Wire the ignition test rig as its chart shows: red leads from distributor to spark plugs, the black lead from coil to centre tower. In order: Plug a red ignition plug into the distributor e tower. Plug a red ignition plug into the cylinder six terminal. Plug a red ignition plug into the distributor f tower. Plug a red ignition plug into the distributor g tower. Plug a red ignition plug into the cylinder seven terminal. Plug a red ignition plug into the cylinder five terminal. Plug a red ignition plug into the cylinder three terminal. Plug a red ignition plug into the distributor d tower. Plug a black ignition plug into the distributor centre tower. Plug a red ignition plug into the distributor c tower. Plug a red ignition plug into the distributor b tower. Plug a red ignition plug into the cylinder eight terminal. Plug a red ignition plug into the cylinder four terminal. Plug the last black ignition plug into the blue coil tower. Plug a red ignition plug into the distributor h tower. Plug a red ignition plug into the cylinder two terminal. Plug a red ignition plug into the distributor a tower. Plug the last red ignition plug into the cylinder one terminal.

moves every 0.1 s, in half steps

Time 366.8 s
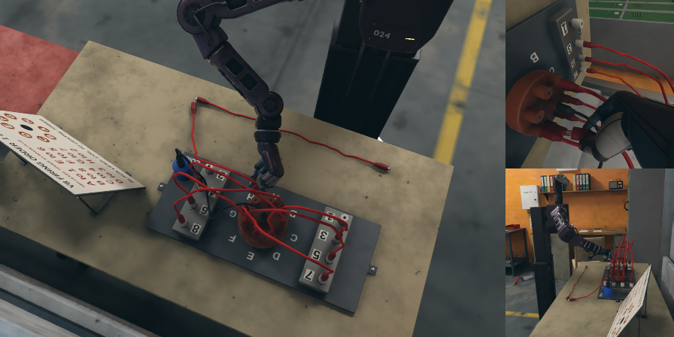C565 R498754354442558443570500429004t509527604i514549605m506537553r492536547l482535542e466695438

hold
hold
hold
hold
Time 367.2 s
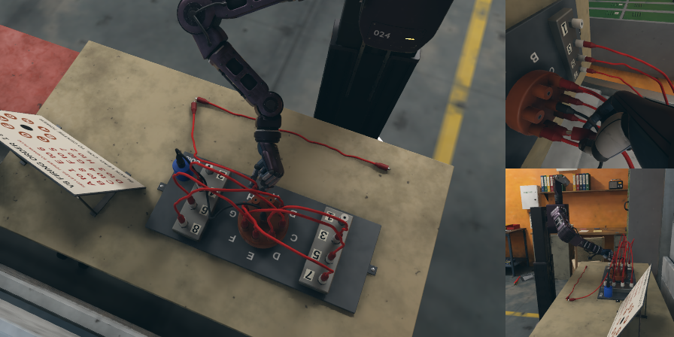C565 R498754354442558443570500429004t509527604i514549605m506537553r492536547l482535542e466695438

hold
hold
hold
hold
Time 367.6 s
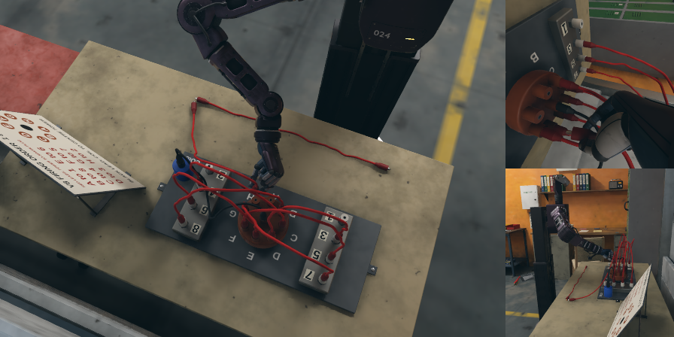C565 R498754354442558443570500429004t509527604i514549605m506537553r492536547l482535542e466695438

hold
hold
hold
hold
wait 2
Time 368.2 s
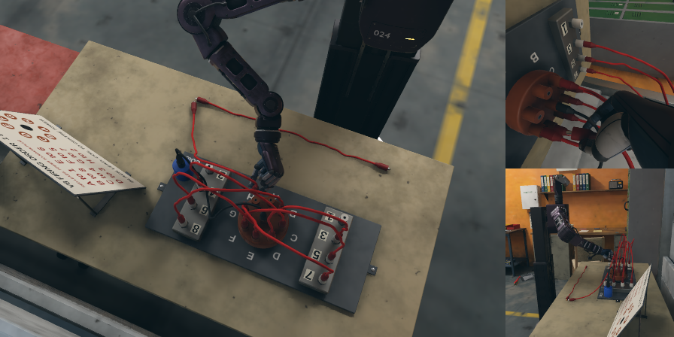C565 R498754354442558443570500429004t509527604i514549605m506537553r492536547l482535542e466695438

hold
hold
hold
hold
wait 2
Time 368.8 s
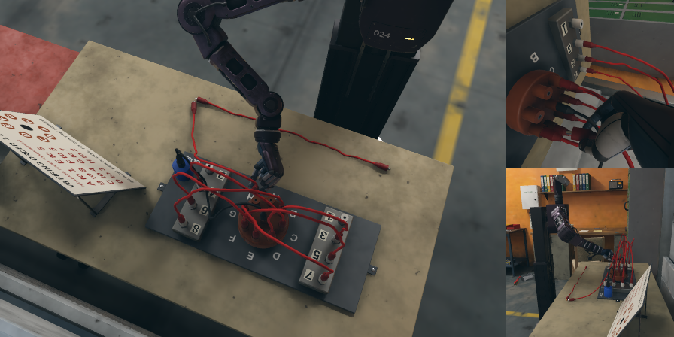C565 R498754354442558443570500429004t509527604i514549605m506537553r492536547l482535542e466695438

hold
hold
hold
hold
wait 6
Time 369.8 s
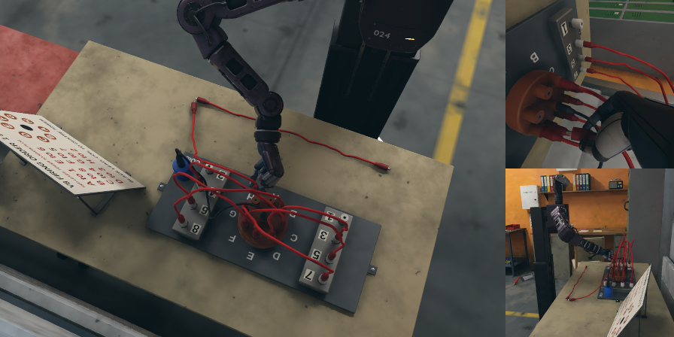C565 R498754354442558443570500429004t508527604i514549605m506537553r492536547l482535542e466695438

hold
hold
hold
hold
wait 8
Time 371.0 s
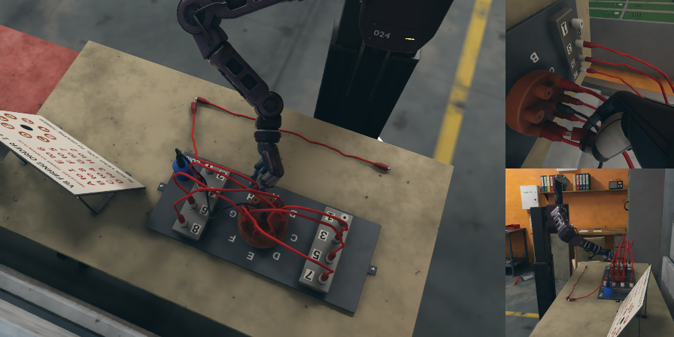C565 R498754354442558443570500429004t508527604i514549605m506537553r492536547l482535542e466695438

hold
hold
hold
hold
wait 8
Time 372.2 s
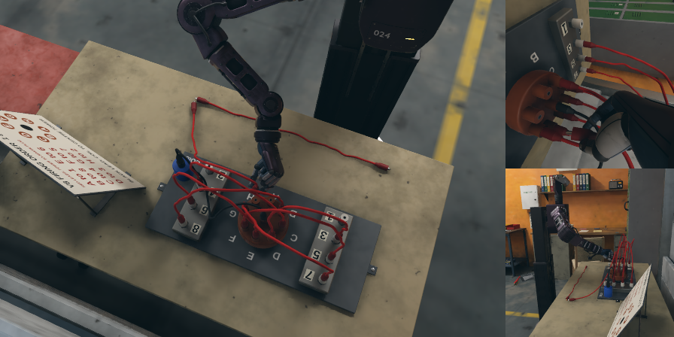C565 R498754354442558443570500429004t508527603i514549605m506537553r492536547l482535542e466695438

hold
hold
hold
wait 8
R503506498
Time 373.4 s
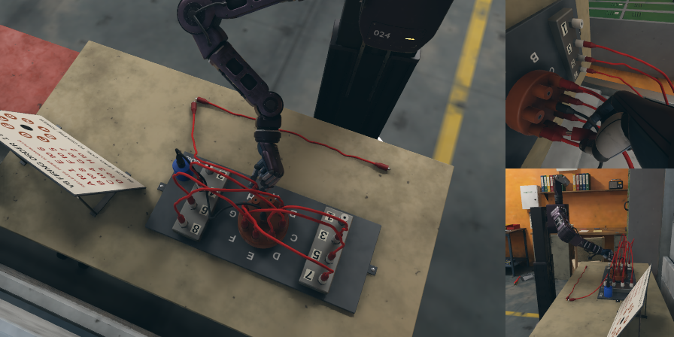C565 R498754354442558443570500429003t508527603i514549605m506537553r492536547l482535542e466695438

R505514497
R508526497
R508534497
R506538498t508525490
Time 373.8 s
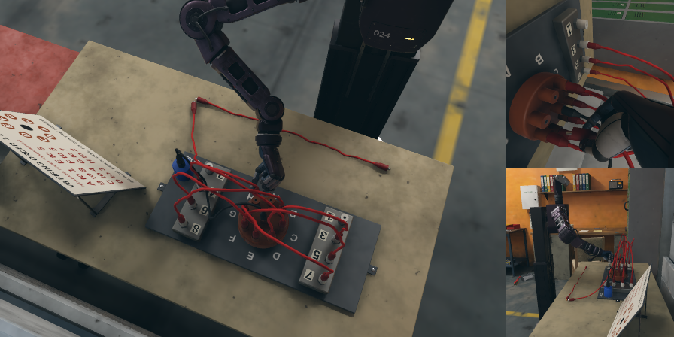C565 R499759353442558443570500429003t508527603i514549605m506537553r492536547l482535542e467698436

R506536498
R503530498
R503526498
R503520501
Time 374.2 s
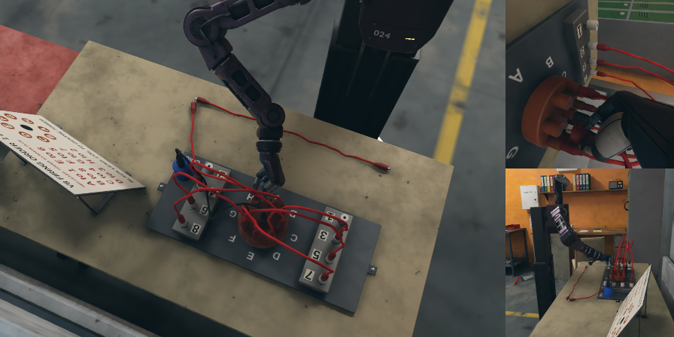C565 R499765353442558443570500429004t510527604i514549605m506537553r492536547l482535542e469702435

R503514501
R500508500495500496500
R499504503492498491500
R496502505488498486500
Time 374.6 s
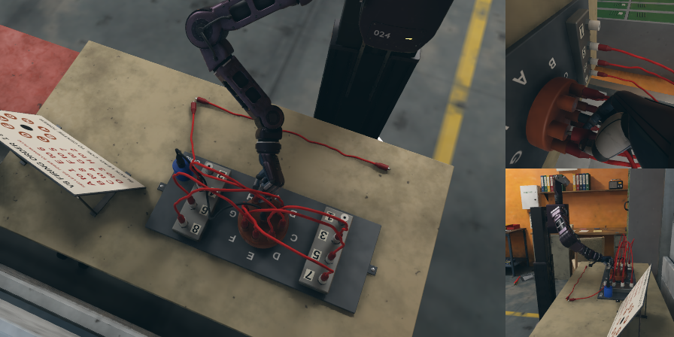C565 R499767353444558441571496429004t508527604i514549605m506537553r492536547l482535542e470704436

R496500505486500483500
R496500505487500484500
R498500504490500485500
hold
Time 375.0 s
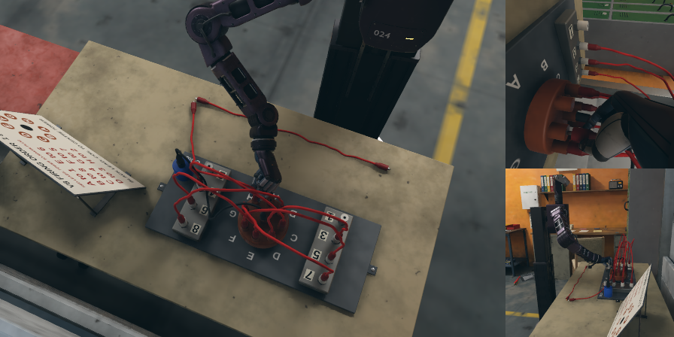C565 R498767354451558436570482430004t508527604i514549605m506537553r492536547l482535542e470704440

R500500500498500497500
hold
hold
R500504500503500498500t508529486i505472484
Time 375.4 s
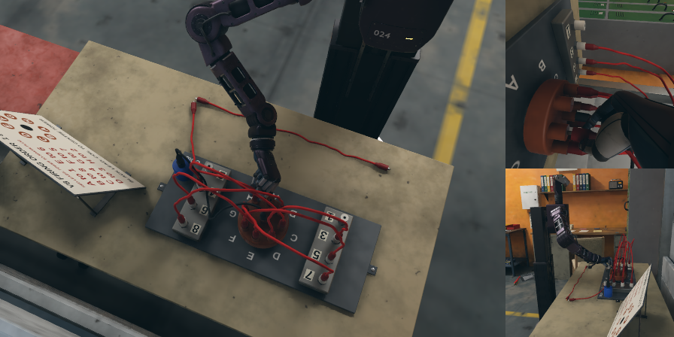C565 R498767354451558435569480431004t508527604i514549605m506537553r492536547l482535542e470704440

R500506500508500497500t509533483i506469481
R498512501i506468481
R495518503i507468480
R493524504
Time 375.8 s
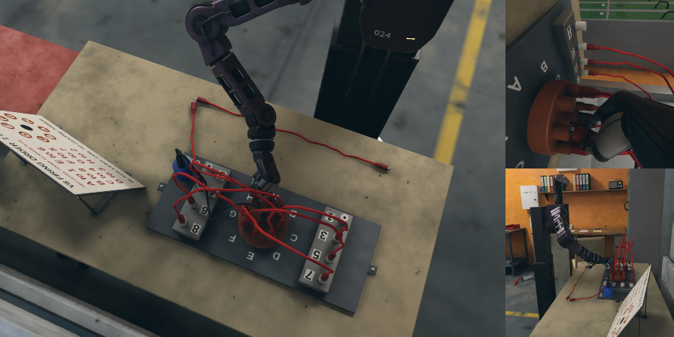C565 R498769354452561436569481430003t507528603i513550605m506537553r492536547l482535542e470704440

R492528506
R492528506
R492520503
R491520501
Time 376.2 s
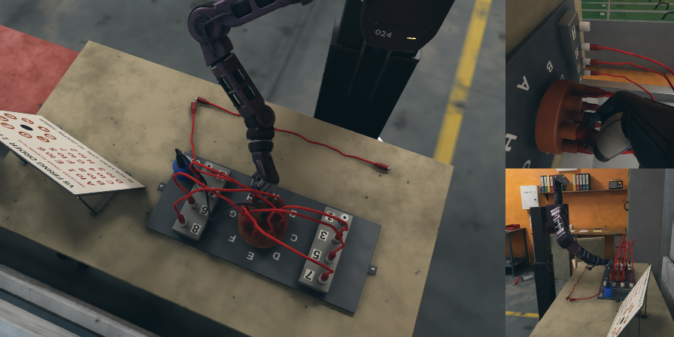C565 R497771355452560436569481430001t505531602i513553606m506537553r492536547l482535542e470705440

Rt511528486i508464479
R493516500
R493516500504502499500
hold
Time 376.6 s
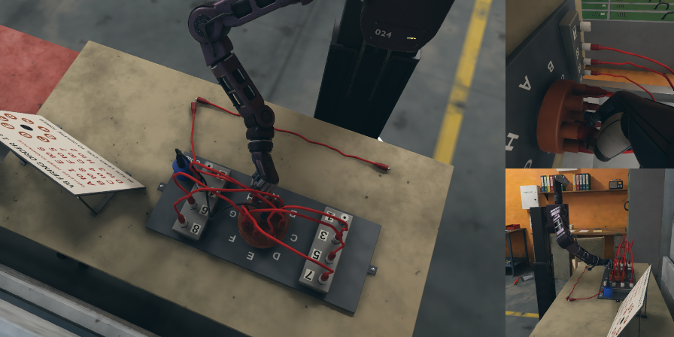C565 R497771355452560436569481430000t504533601i513554606m506537553r492536547l482535542e470705440

hold
R493510497
R494506494
R493512493
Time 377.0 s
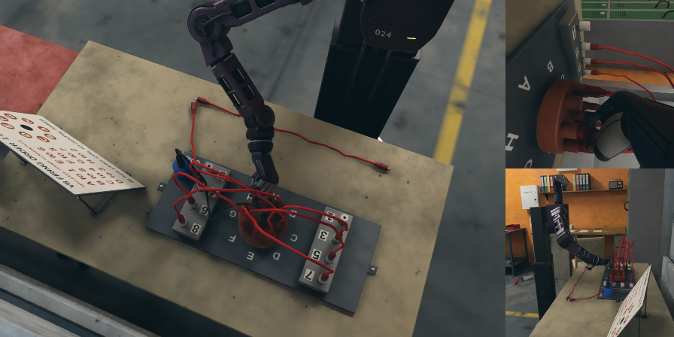C565 R497771355452561437569481430000t504533601i513554606m506537553r492536547l482535542e470705440

R494520494
R494522494
R492520496
hold
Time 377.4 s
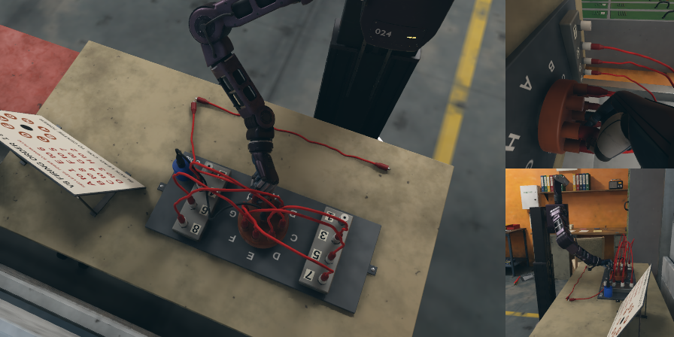C565 R497772355452560436569481430000t503533601i513554606m506537553r492536547l482535542e471706440

hold
R499502498t507514495i504479492
R510486508t499498500i500502500
R511486509t498496500i499505500
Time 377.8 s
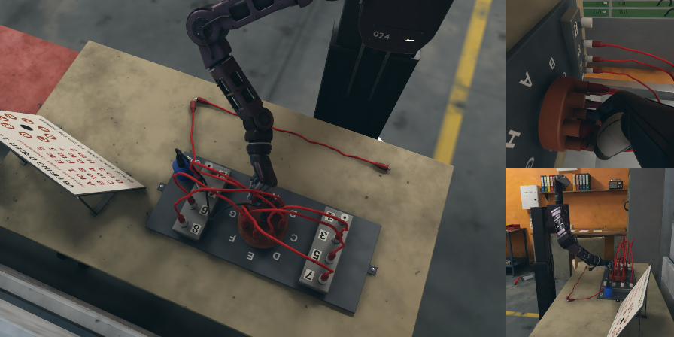C565 R496772354452562438568482429001t504533601i514555606m506537553r492536547l482535542e470706439

R510488508t498495500i499505500
R511490509t502492501i499505500m500500502r500500501l500499501
R512490511t506491502i499503499m500500505r500497503l500498504
R516486516t507493502i499500499m500499506r500498505l500499503
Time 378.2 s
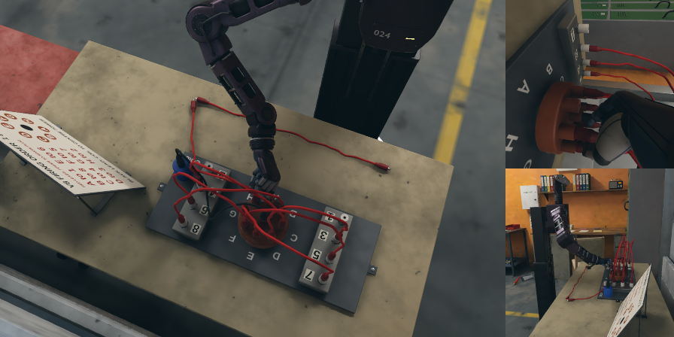C565 R498770356452562438569482429012t507524603i512560605m506537556r492534549l482534545e470704440

R518482524t506497502i500498500m500499506r500499503l501498503
R526478535500504500500t504499501m500500502r500500502l501499504
R528476549499512503500m500500502r500500502
R518478567501526504500m500500502
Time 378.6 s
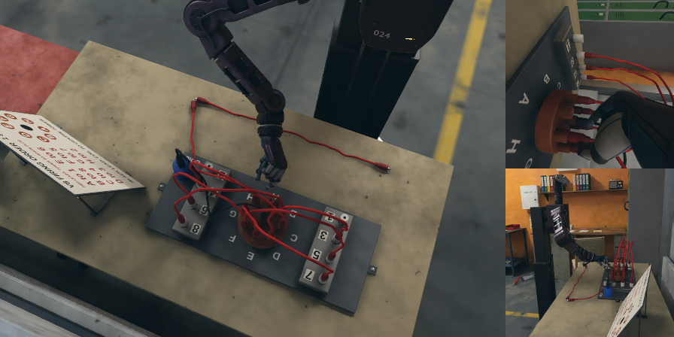C565 R503765365448561440565482426012t512522604i513558606m506536561r492534553l482533549e469702443

R503484587501540504500r500500502l500500501
R480494600502552503500r500500502l500500501
R459502600503556505500e509510542
R451506585503552505500e510510544
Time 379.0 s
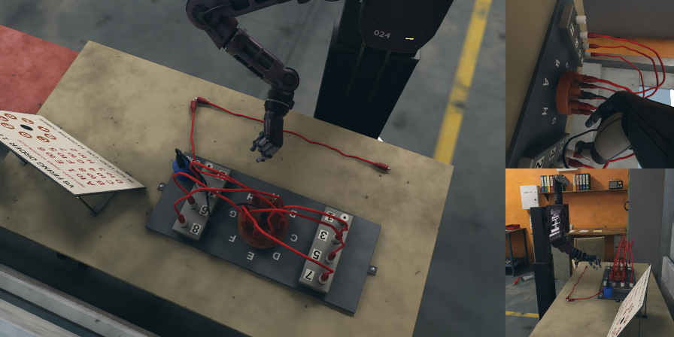C565 R497764385430561463536485408012t512522604i513558606m506536562r492534555l482533550e469703450

R454508572502544503500e512510547
R457508562501540502500e521514563
R451510564503542501500e531516585
R441512573504546499500e540514596
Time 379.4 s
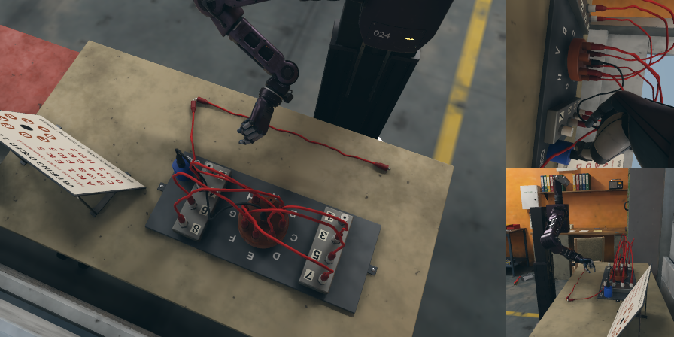C565 R486766399422561485508487401012t512522604i513558606m506536562r492534555l482533550e473705463

R434512581504550499500e546508597
R427512585505554497500e549504588
R422512586505558497500e547502577
R420512585507558496500e549504566
